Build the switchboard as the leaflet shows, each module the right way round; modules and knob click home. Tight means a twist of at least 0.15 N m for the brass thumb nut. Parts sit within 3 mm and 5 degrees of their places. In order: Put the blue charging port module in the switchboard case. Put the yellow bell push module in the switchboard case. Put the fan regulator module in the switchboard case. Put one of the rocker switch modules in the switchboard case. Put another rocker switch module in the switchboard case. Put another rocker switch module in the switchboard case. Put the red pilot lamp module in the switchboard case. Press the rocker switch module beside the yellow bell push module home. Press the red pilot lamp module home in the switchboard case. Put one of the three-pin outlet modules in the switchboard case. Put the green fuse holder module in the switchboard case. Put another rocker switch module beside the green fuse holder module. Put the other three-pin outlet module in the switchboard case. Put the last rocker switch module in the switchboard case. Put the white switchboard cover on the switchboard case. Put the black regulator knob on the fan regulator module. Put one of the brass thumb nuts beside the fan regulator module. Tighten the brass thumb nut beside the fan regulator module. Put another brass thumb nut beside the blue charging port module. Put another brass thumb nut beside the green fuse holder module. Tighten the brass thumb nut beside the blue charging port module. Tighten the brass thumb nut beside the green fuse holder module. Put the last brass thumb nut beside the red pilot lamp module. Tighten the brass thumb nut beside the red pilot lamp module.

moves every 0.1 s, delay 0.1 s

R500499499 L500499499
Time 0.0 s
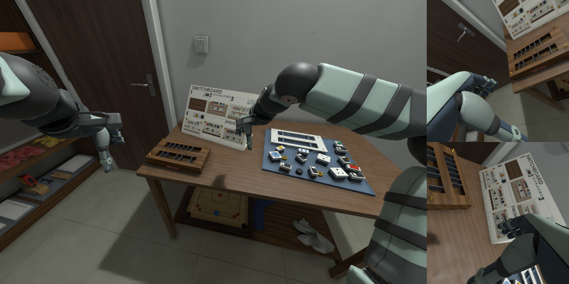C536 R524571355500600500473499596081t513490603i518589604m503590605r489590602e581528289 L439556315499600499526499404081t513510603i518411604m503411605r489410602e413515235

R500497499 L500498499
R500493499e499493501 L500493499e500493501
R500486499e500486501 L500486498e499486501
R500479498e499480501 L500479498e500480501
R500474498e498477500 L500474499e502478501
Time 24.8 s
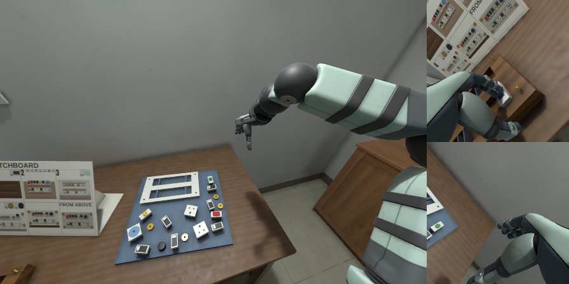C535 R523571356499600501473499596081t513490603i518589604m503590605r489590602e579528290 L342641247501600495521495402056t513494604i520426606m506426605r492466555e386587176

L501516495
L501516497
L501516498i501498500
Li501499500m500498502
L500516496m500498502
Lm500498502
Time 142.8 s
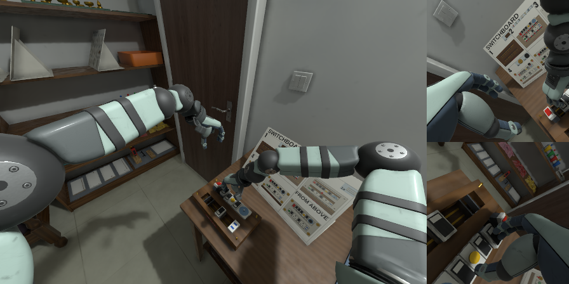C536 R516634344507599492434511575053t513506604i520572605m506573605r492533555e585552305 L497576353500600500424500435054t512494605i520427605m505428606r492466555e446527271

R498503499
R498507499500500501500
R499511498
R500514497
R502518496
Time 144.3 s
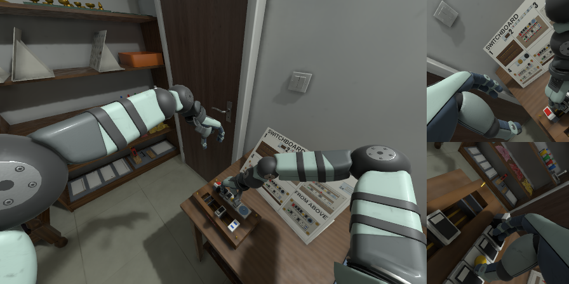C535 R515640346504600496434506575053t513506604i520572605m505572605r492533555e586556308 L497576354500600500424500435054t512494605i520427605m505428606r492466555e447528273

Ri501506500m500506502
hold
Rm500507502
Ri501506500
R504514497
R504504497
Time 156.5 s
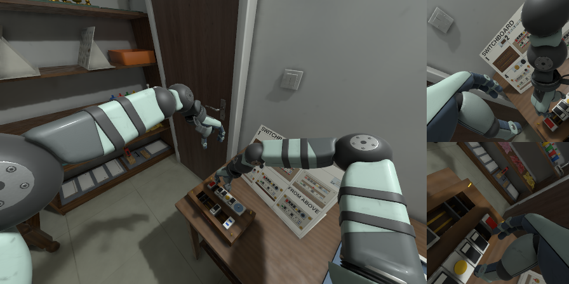C536 R509633351507599491434511575055t512505605i520573606m506573605r492534555e578550307 L497576352500600500424500435054t512494605i520427605m505428606r492466555e448527268

B454491435
B448491427
B446491425
B446491425
R498499499 B448491427
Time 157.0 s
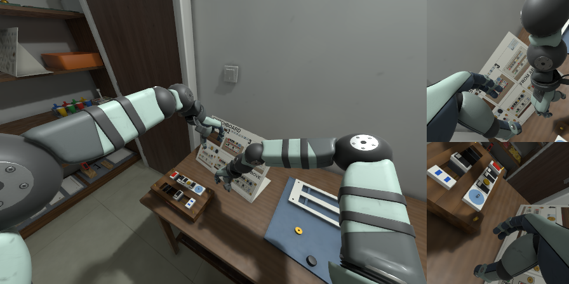C536 R508633352507599492434511575055t512505605i520573606m506573605r492534555e576550309 L497576353500600500424500435054t512494605i520427605m505428606r492466555e446527270

B453492434
B459493443
B467494453
B477495466
B488497482
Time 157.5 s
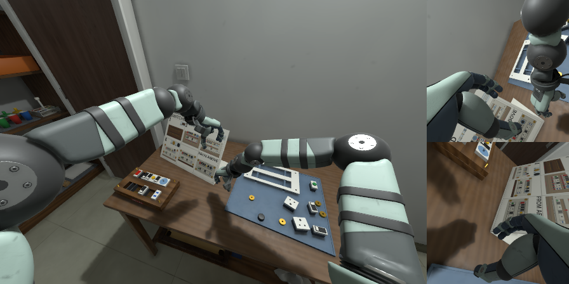C535 R507633353507599492434510575055t512505605i520573606m506573605r492534555e575550311 L496575354500600500424500435054t512494605i520427605m505428606r492466555e445528272

B496497491
B503491487
B506481473
B507471458
B508462446
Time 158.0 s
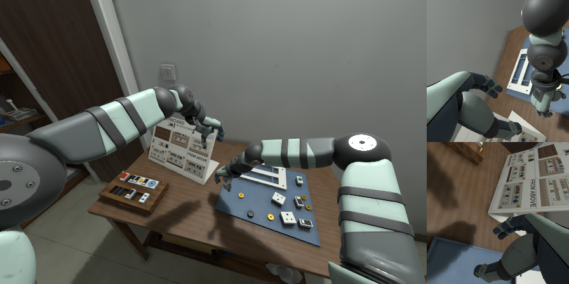C536 R509633353508599492434511575055t512505605i520573606m506573605r492534555e578550309 L498576353501600500424500435054t512494605i520427605m505428606r492466555e449527271

B509455435
B510450428
B510448425
B510448425
B510450427
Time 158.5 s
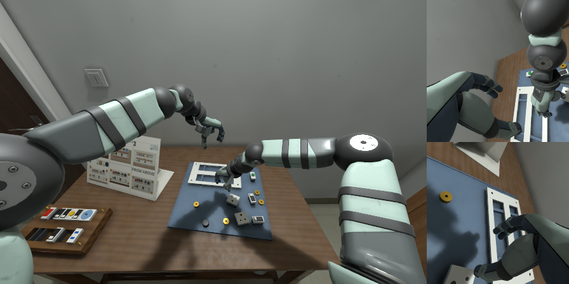C536 R508633352507599492434511575055t512505605i520573606m506573605r492534555e576550308 L497576353500600500424500435054t512494605i520427605m505428606r492466555e447527270

B509453432
B508459441
B507467451
B505476464
B503486479
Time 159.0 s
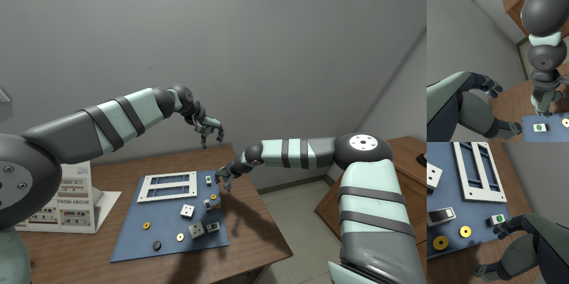C536 R507633352507599492434511575055t512505605i520573606m506573605r492534555e574550308 L496576352499600500424499435054t512494605i520427605m505428606r492466555e445527270

hold
hold
hold
hold
hold
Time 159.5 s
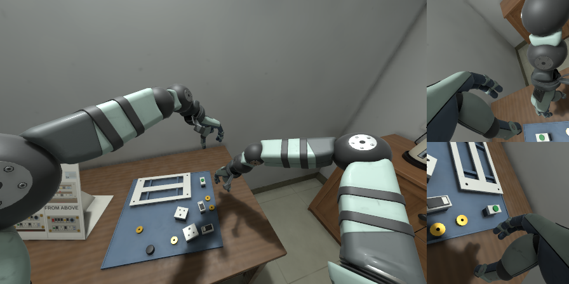C536 R508633352507599492434511574055t512505605i520573606m506573605r492534555e577550309 L497575353500600500424500435054t512494605i520427605m505428606r492466555e447527271

hold
hold
hold
L498499498
hold
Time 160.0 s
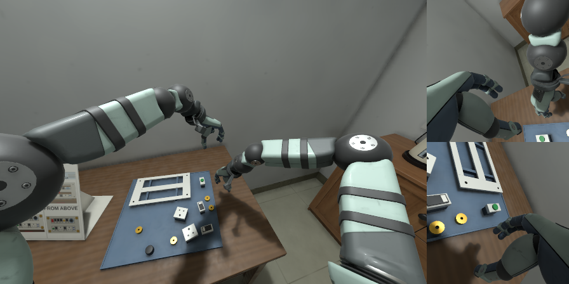C536 R508633352507599492434511575055t512505605i520573606m506573605r492534555e576550309 L497576353500600500424500435054t512494605i520427605m505428606r492466555e447527271

Le497506506
hold
Le494508508
Le495509509
Le497510509
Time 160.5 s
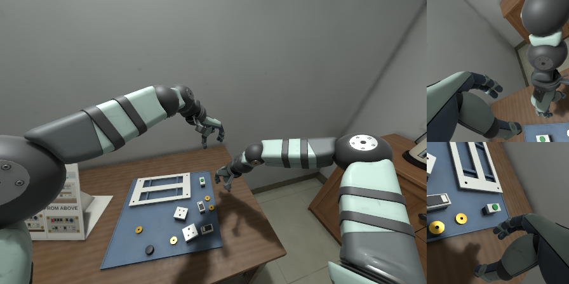C536 R508633352507599492434511575055t512505605i520573606m506573605r492534555e576550309 L497576353500600500424500435054t512494605i520427605m505428606r492466555e444530273

L497506494500496500500m500499500
L493516487500489500500
L488527477500481500500e472495493
L484538467500474500500
L481545463500470500500
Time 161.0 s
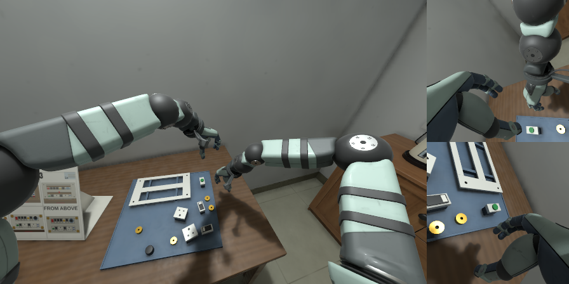C536 R508633352507599492434511575055t512505605i520573606m506573605r492534555e576550309 L493587345500600500443500418054t512494605i520427605m505427606r492466555e433529271

R500500499 L481548462500468500500
L482549461500467500500
L482548461500467500500
L481549461500467500500
L481549462500467500500
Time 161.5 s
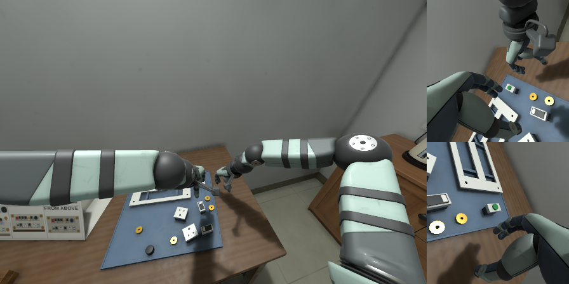C536 R508633353507599492434511575055t512505605i520573606m506573605r492534555e576550309 L483612325500600500498500400054t512494605i520427605m505427606r492466555e433528270

L482549463500467500500
L482549463500467500500
L484546469500473500500e534524520
L489540479500482499500
L494528489500490499500
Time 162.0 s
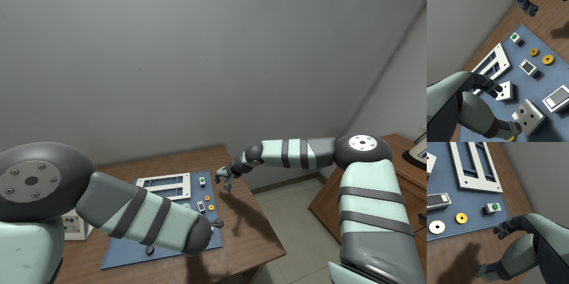C536 R508633353507599492434511575055t512505605i520573606m506573605r492534555e576550309 L475636309500600500546501411054t512494605i520427605m505427606r492466555e450537279

L498513495
hold
hold
hold
hold
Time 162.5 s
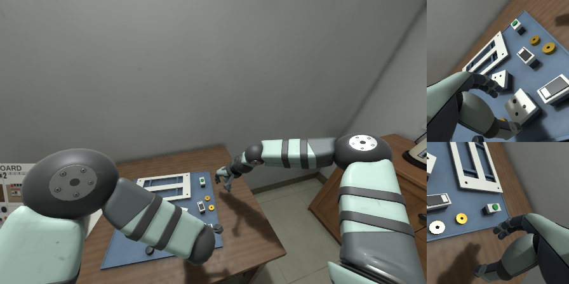C536 R508633353507599492434511575055t512505605i520573606m506573605r492534555e576550309 L475640308500600500549500413054t512494605i520427605m505427606r492466555e452539280

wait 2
L499499499
hold
L500499499
L500499499
L500501499
L501510501500501500500
L503521502500502500500
L502526502
